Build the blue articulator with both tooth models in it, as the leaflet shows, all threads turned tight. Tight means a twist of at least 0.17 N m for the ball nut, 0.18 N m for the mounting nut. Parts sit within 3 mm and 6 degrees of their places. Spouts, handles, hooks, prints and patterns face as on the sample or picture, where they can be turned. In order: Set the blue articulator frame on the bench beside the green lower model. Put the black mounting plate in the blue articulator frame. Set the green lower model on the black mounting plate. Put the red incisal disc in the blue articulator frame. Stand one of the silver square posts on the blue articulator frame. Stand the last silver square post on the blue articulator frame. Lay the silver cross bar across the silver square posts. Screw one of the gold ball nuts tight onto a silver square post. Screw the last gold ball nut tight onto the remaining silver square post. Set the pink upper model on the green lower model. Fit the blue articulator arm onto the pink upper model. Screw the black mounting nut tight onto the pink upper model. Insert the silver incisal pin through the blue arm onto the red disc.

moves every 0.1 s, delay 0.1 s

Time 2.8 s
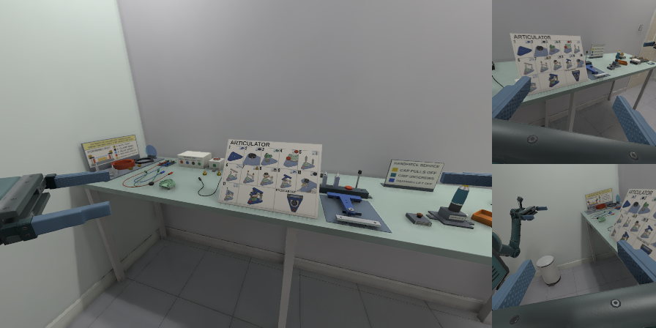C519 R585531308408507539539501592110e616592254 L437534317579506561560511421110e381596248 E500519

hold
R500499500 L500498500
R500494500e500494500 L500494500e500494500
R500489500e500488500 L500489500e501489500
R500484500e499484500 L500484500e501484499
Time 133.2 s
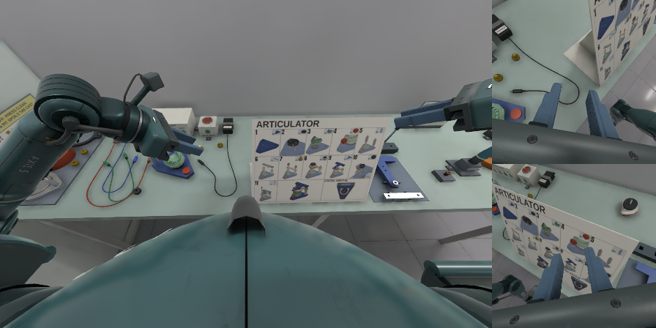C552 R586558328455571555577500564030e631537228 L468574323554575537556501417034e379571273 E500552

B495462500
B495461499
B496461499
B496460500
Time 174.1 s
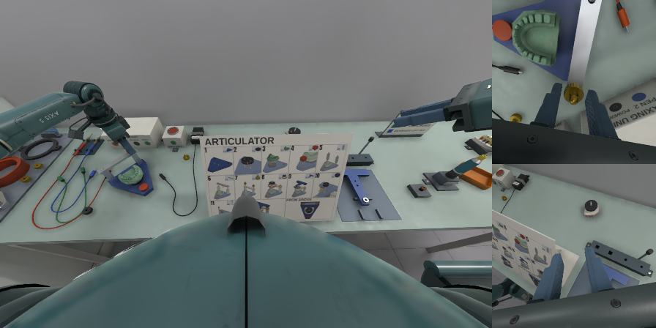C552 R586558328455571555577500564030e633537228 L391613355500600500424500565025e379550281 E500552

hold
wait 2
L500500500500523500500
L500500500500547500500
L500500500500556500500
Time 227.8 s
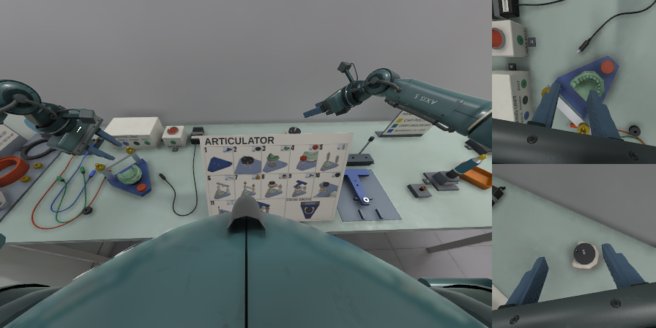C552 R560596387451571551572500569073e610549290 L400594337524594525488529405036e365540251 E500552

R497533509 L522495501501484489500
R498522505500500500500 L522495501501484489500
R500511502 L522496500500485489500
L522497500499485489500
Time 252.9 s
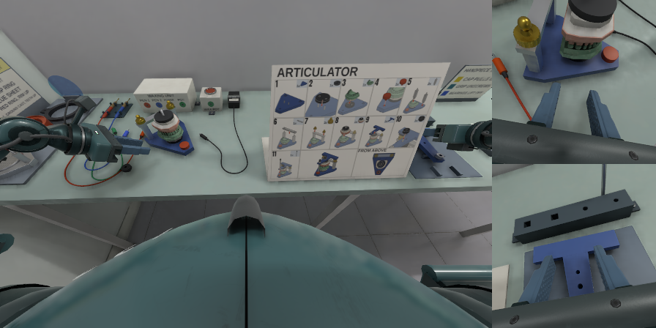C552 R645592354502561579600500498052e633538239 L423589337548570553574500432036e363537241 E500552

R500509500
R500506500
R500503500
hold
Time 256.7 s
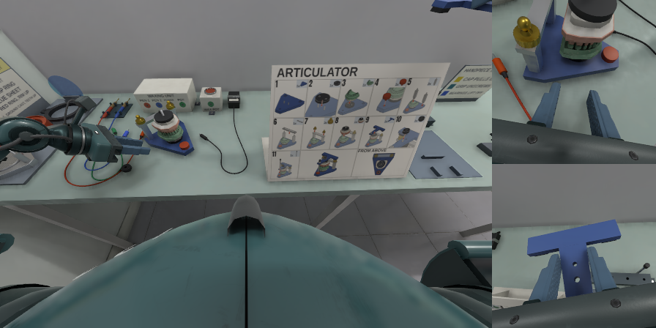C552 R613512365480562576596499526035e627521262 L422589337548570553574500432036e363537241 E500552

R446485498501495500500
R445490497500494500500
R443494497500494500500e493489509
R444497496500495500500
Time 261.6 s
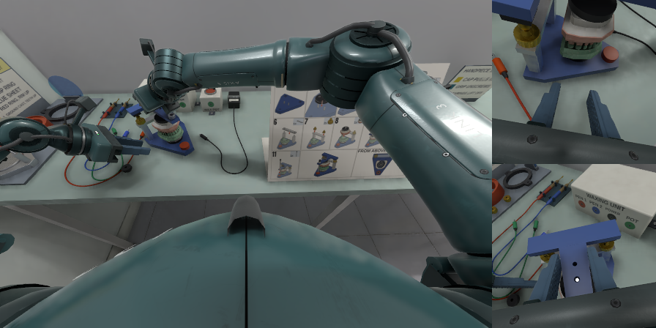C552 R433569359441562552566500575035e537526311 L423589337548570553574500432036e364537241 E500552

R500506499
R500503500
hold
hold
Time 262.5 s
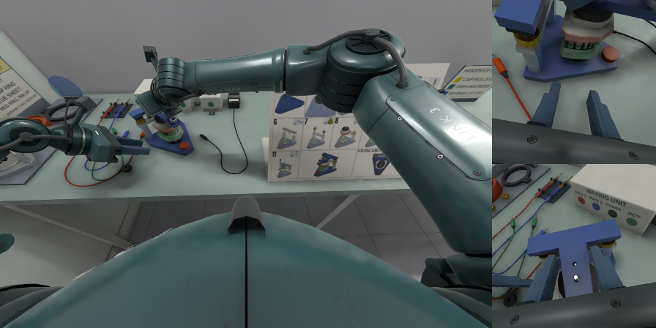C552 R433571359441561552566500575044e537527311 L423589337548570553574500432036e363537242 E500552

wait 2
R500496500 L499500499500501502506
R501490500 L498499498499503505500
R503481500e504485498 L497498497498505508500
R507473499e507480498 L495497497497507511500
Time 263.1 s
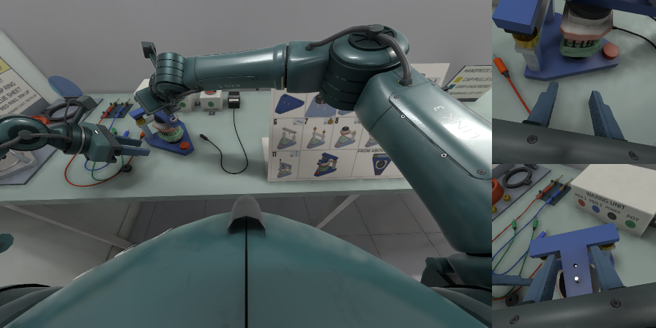C552 R433567359441561552566500575044e538524311 L422589336546574550571504429042e363537242 E500552

R515466497500501499500e515480499 L494497495497509513500
R523461496499501499500e523478499 L494497494496510514500
R531460495499501499500e530476498 L493497494495510514500
R536461493499502499500e535476496 L493497494495511513500
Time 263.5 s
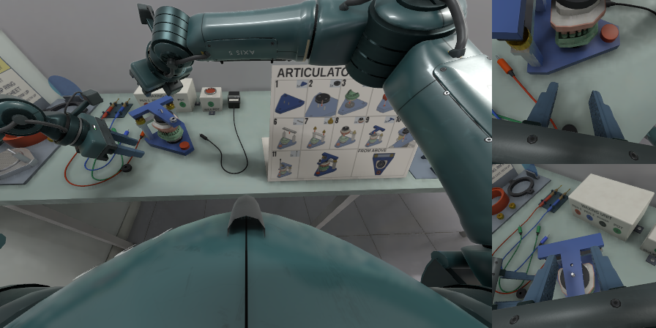C552 R441553358442562552567500575044e544517311 L419588334538583541560511421042e364538245 E500552

R540464492e538478494 L492497493495511513500
R543468492499501499500 L492498493495511513500
R546471492499501499500 L492498493494511512500
R547475491499502499500 L493497494494511512500
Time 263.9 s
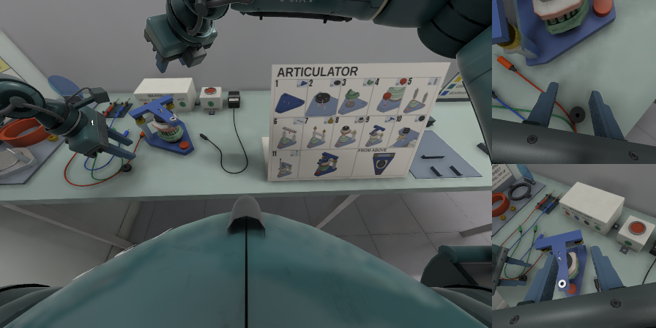C552 R461536353444563553568500573044e565506307 L416586331525593527541515410042e365539251 E500552

R548478491499502499500 L492498493493512512500
R550479491499502499500 L492498493493512511500
R551483491 L492499493493512510500
R552484491499501499500e544498480 L492499492492512510500
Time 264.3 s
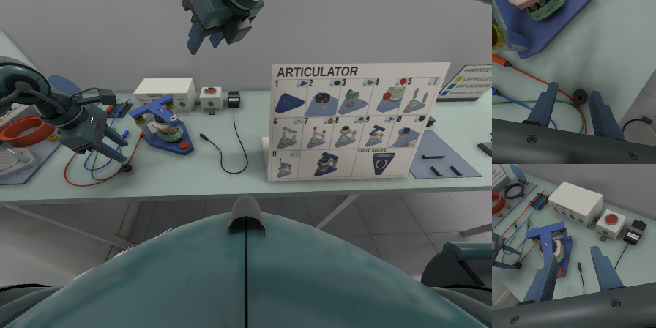C552 R482527349446564554570500571044e584503301 L412586327513598514522511403042e366540257 E500552

R552487491498501499500e542500478 L493499493492511510500
R553488490498502499500 L493500494493510509500
R554490490499502499500 L495501495494508506500
R554491490499502498500 L496501497496505504500
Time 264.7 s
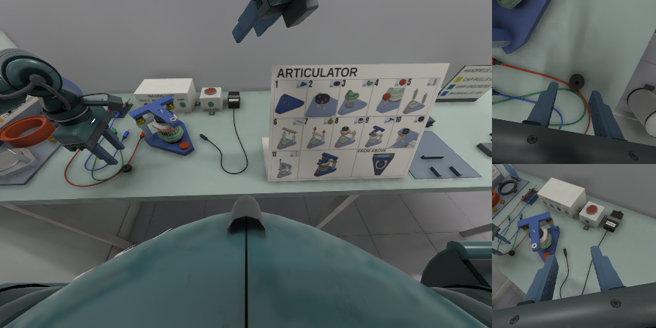C552 R505522345447566554572500569044e602506290 L409586325502600502507502400042e367541262 E500552

R554493490 L498500499498503502500
R553494491499501499500
R554496491499502499500 L500500500
R554497490498502499500e528514466
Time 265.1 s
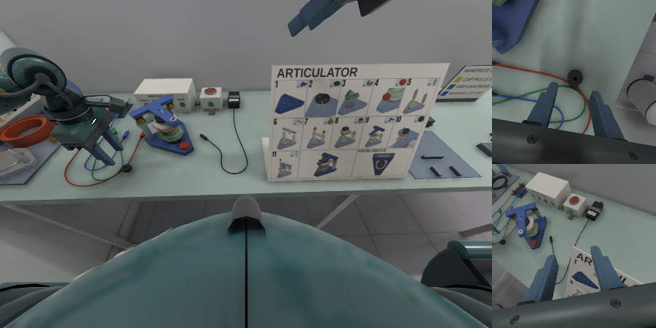C552 R529519340450567555574500568044e617512277 L409586324500600500504500400042e368541262 E500552

R553498490
R554499490499501499500
R554501490499502499500
R553502490499502499500
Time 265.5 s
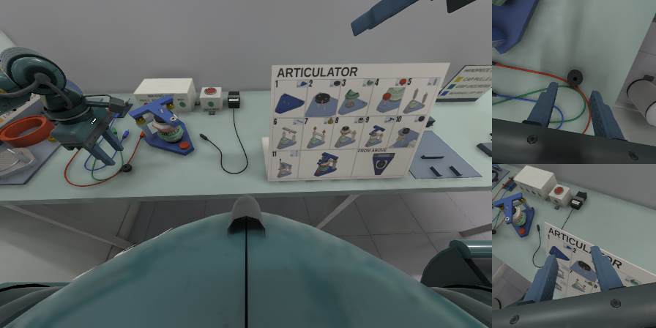C552 R552518335451568555575500566044e627520263 L409586324500600500504500400042e368541262 E500552

R553504490499502499500
R552506490
R551508491499501499500
R546509492498501499500
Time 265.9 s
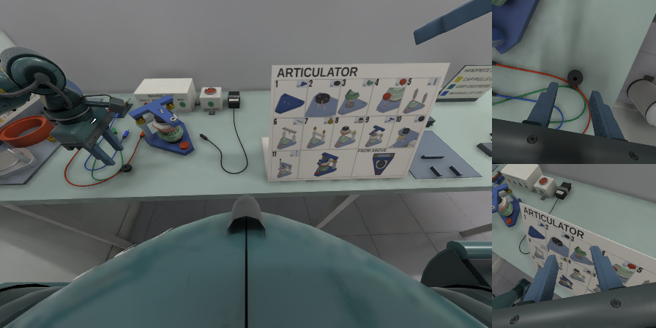C552 R575521331453569555576500565044e632528249 L409586324500600501504501400042e368541262 E500552

R534508494499501499500
R522506496
R510503498
R503501500
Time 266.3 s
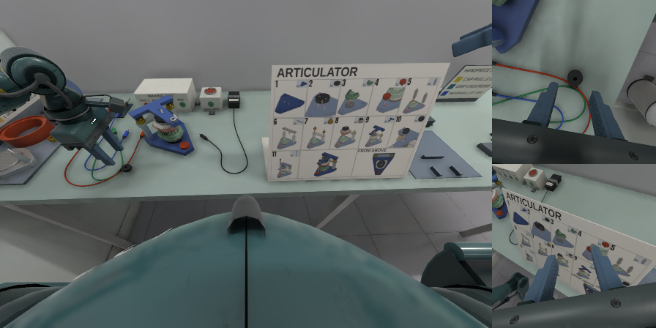C552 R586523329454570555577500564044e633532244 L409586324500600501504501400042e368541262 E500552

L500500500
hold
hold
Le499493500
hold
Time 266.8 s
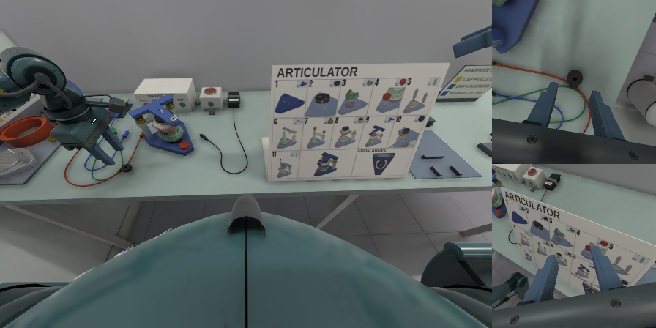C552 R586523329454570555577500564044e633531244 L409586324500600500504500400042e368540262 E500552

R500500500500501500500e500500500 Le499489498
Re499499499 Le499487498
Le500488498
Le499488498
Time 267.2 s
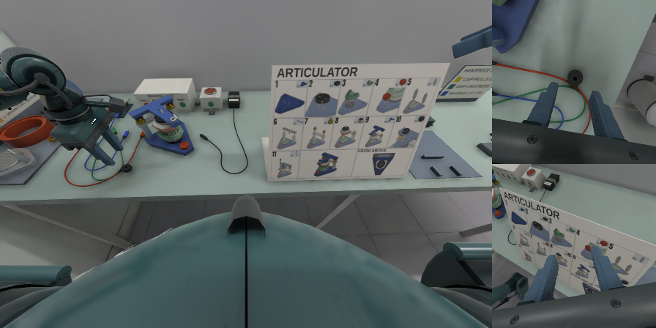C552 R586524329455570555577500563044e633532244 L409586324500600501504501400042e367535262 E500552

Le501489499
Le500487498
Le501486499
Le501489500
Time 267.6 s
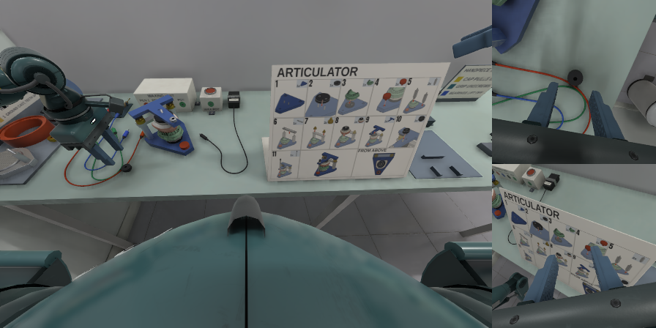C552 R586523329455570555577500563044e633531244 L409586324500600501504501400042e368530262 E500552

Le501487499
Le501487499
L500500500e502488500
Le502489500
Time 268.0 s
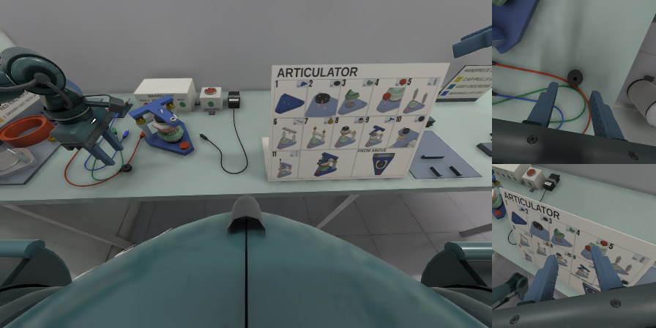C552 R586524329455570555577500563044e633531244 L409586325500600501504501400042e368525262 E500552

hold
hold
hold
L500504499
L500508499
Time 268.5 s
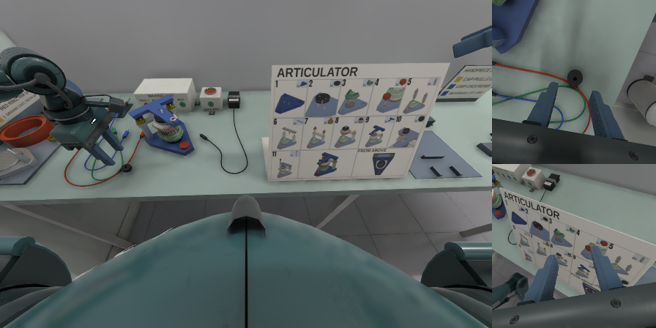C552 R586524329455570555577500563044e633531244 L409586324500600501504501400042e368523261 E500552

L500514499e499508501
L501518500500500499500e499512502
L501520500e499513502
L501518500e499508501
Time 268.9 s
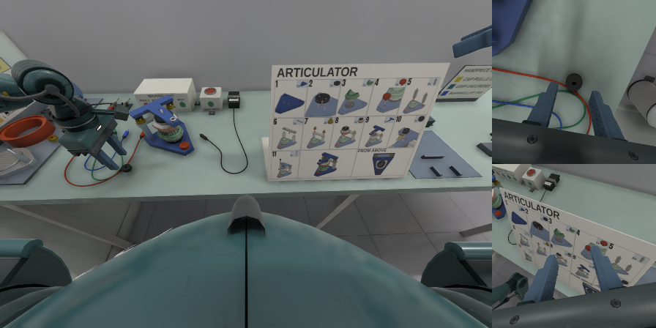C552 R586523329455570555577500563044e633531244 L409592324501600501504500400042e368527262 E500552

L500515499
L500512499
R500500500 L500508500
L500505500
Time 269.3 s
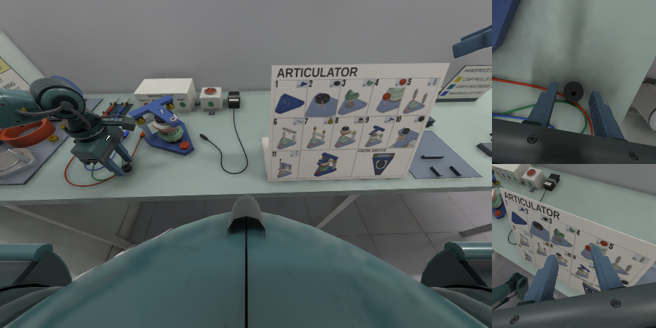C552 R586524329455570555577500563044e633531244 L409599324501600501504501400042e368529263 E500552

hold
L500501500
L500500500500500500480
hold
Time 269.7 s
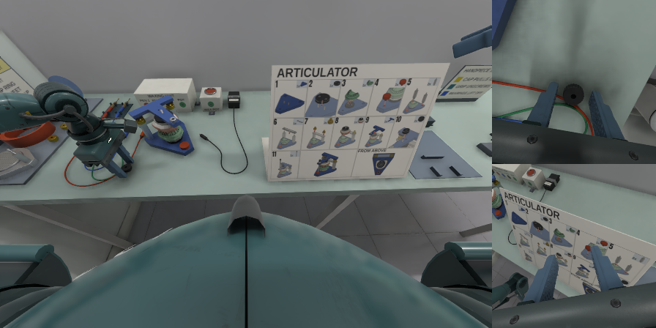C552 R586524329455570555577500563044e633531244 L409600324501600501504501400042e368529263 E500552

hold
hold
hold
hold
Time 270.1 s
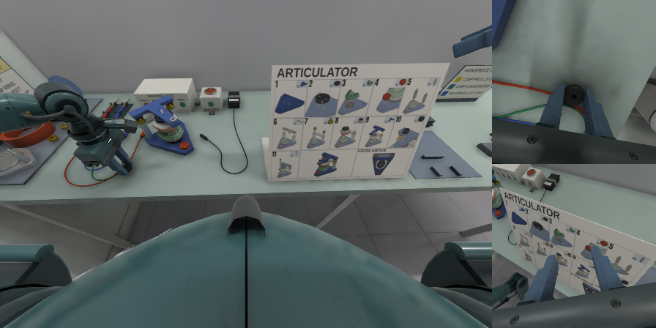C552 R586524329455570555577500563044e633531244 L409600324501600501504501400025e368529263 E500552

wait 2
L500496500500499500500
L500491501500498500500
L501485501500494500500
L502480502500489500500
L504476504500485500500
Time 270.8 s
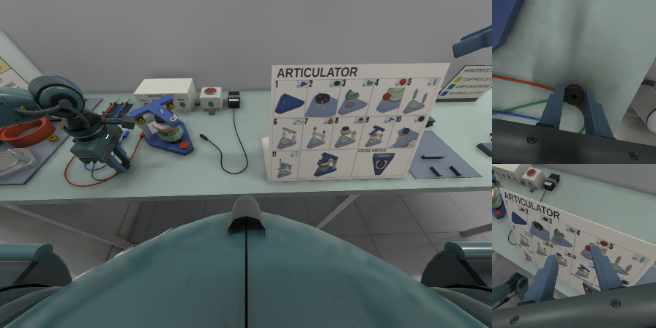C552 R586524329455570555577500563044e633531244 L410595324501600501511501401025e368528262 E500552

L505475505500482500500
L505476506500480500500
L506477507500481500500
L507477508500481500500e506486509
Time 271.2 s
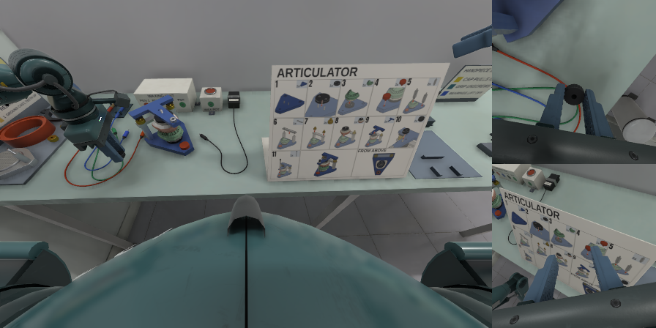C552 R586524329455570555577500563044e633531244 L412584327501600501537501407025e369525265 E500552

L508477509500480500500
L509478509500481500500
L510479510500481500500
L510480512500481500500
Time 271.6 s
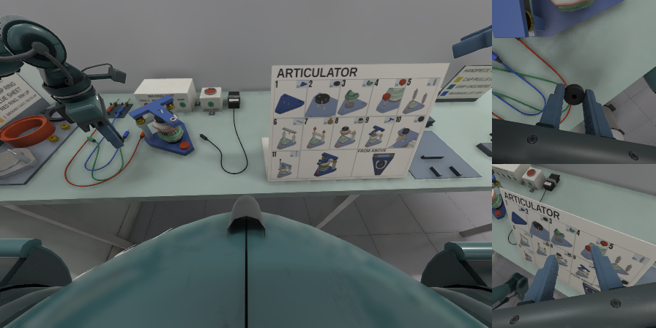C552 R586524329455570555577500563044e633531244 L415574330501600501562500422025e372519269 E500552

L512481513500481500500
L513483514500481500500
L514484515500480500500
L514486515500480500500
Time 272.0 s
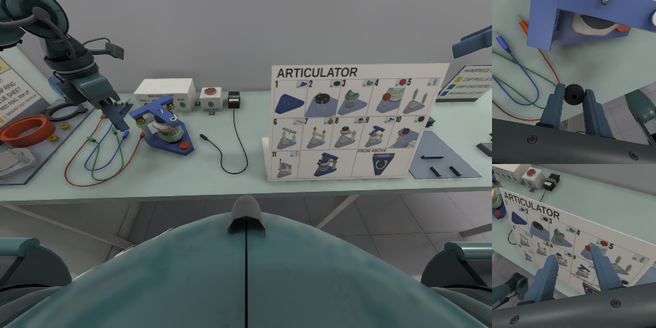C552 R586524329455570555577500563044e633531244 L421566336501600501582500443025e377514276 E500552

L515487516500481500500e516486515
L516489517500481500500e517487516
L516491518500481500500e518488516
L516495518500481500500
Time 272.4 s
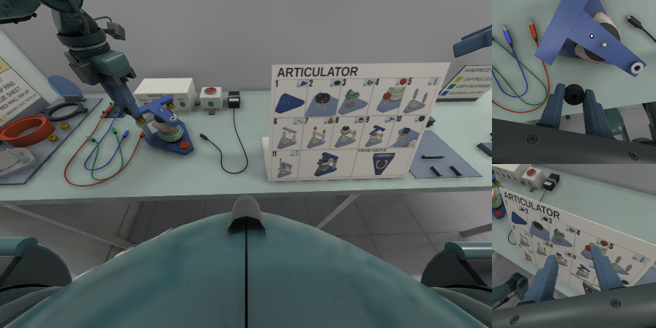C552 R586523329455570555577500563044e633531244 L428561343501600501595499469025e385508283 E500552

L517496518501481500500
L517499517501482500500
L515501516500484500500
L511503512500487500500
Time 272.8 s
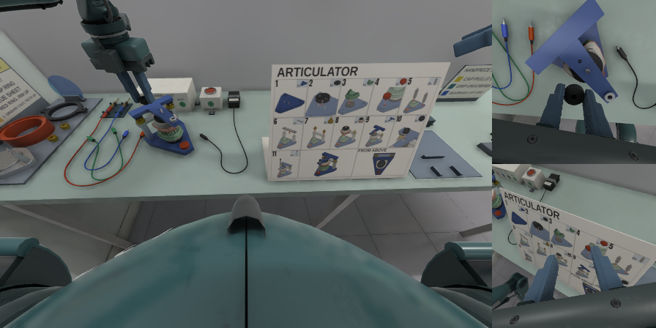C552 R586523329455570555577500563044e633531244 L435559351501600501600499497025e393506290 E500552

L507503508500492500500
L503501504500496500500
L501500501
hold
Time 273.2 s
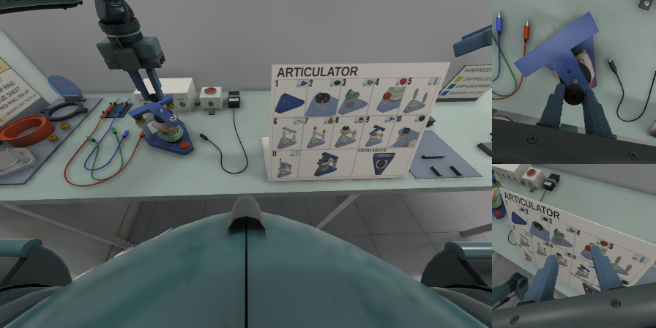C552 R586523329455570555577500563044e633531244 L437560354501600501600499508025e395506291 E500552

hold
hold
hold
L500503500
L500507500
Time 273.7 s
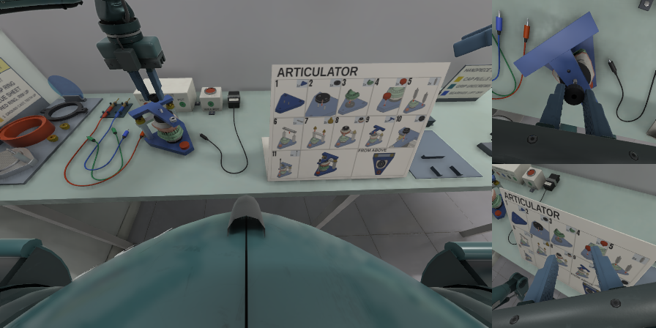C552 R586523329455570555577500563044e633531244 L438561354501600501600499508025e395506291 E500552

L500511500
L501512500
L501511500
L500509500
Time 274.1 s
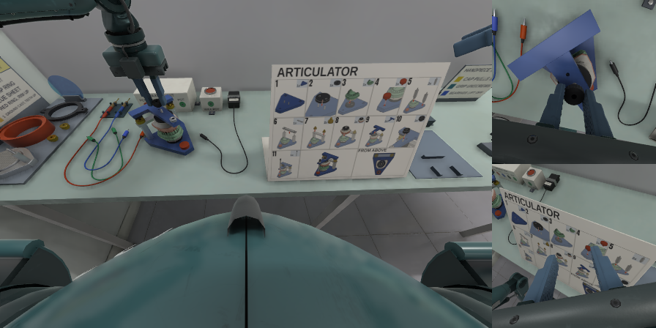C552 R586523329455570555577500563044e633531244 L438565354501600501600499508025e394508292 E500552

L499508500
L500507500
L500506500
L500504501
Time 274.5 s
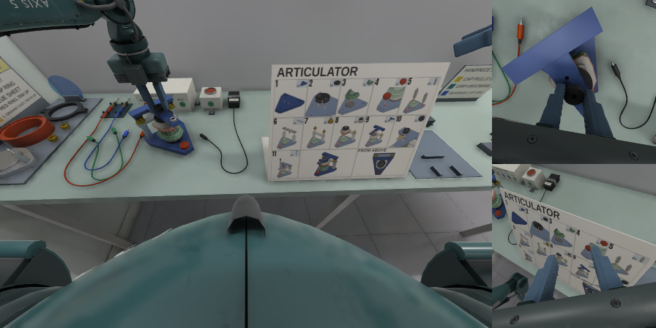C552 R586523329455570555577500563044e633531244 L438568354501600501600499508025e394509292 E500552

hold
hold
hold
L500501500500522500500
L500501500500543500500e498503500
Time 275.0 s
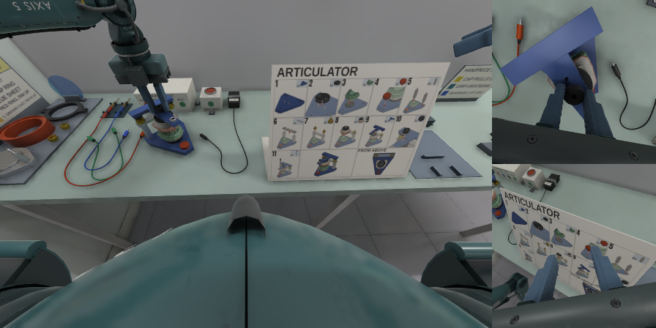C552 R586523329455570555577500563044e633531244 L438568354501600501600499504025e394509293 E500552

L500501500500552500500
L500501500500553500500
L500501500500553500500
L500501500500553500500
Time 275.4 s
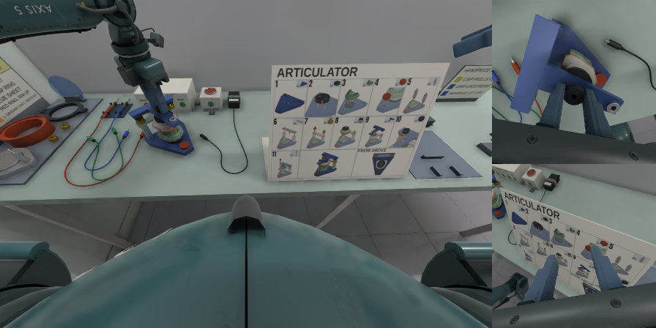C552 R586523329455570555577500563044e633531244 L438569354501600501575500434025e393512293 E500552

L500501500500553500500e499504501
L500501500500553500500
L500501500500553501500
L500501500500553501500
